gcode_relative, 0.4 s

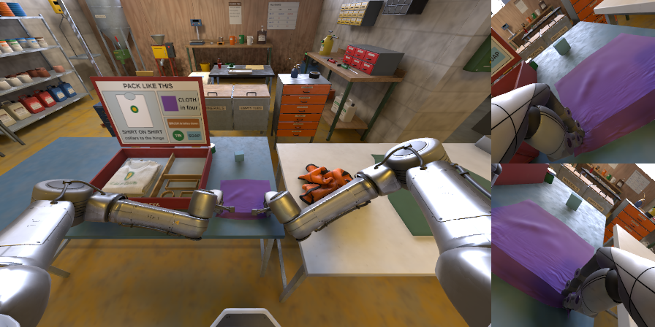R 522 -98 17, -2 1 -100, 100 0 -2, 0, tips 17 44 135, 26 56 136, 5 55 135, -12 52 131. L 533 114 16, -2 0 -100, -100 0 2, 0, tips 18 -44 132, 24 -50 134, 4 -51 134, -12 -51 131. Base. Head 0 42. Camera 137 0 650, 74 0 -67, 0 -100 0

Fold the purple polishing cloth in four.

T1 G91 G1 X8.2 Y-0.6 Z31.6 A0.2 B5.3 C0.0 S0.0
T2 G91 G1 X7.4 Y-0.8 Z26.4 A-0.2 B5.3 C0.0 S0.0
T2 M100 (thumb) 0.9 0.1 1.0
T2 M100 (middle) -0.1 1.0 0.0
